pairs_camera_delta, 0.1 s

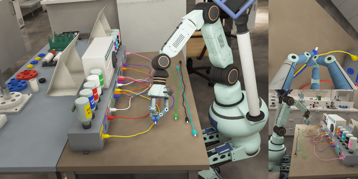R 101 126 1217, -8 100 -5, -100 -8 1, 5, tips 0 -6 145, -11 -6 126, -5 13 149. Base. Camera 767, -9 -88 -47

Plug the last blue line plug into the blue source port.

position x=-20 y=+0 z=-2 rotation rx=+2.1 ry=+9.0 rz=+0.9 grip=-5 thumb thumb_x=+0 thumb_y=+14 thumb_z=-9 index index_x=+0 index_y=+0 index_z=+1 middle middle_x=+10 middle_y=-17 middle_z=-8 | base forward=+0 left=+0 turn_left=+0.0
